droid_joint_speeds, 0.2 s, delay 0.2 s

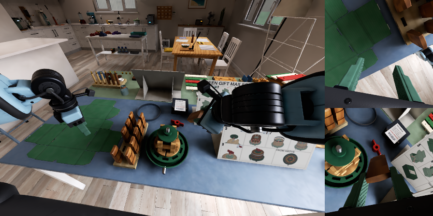R joints 126 41 -92 132 -118 78 32, 475 -97 298, 61 20 -77, 74 -50 45, 39. L joints 116 73 -88 118 -88 93 1, 422 367 221, 1 0 -100, -68 -73 0, 54. Torso joints 432. Base. Camera 183 10 589, 73 9 -67, 12 -99 0

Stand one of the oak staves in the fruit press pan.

[-0.01, -0.36, -0.01, -0.16, 0.37, 0.38, 0.39, 0.77, 0.00, -0.01, 0.00, -0.01, 0.00, 0.00, 0.00, 0.51, 0.000, 0.000, 0.000, 0.00]
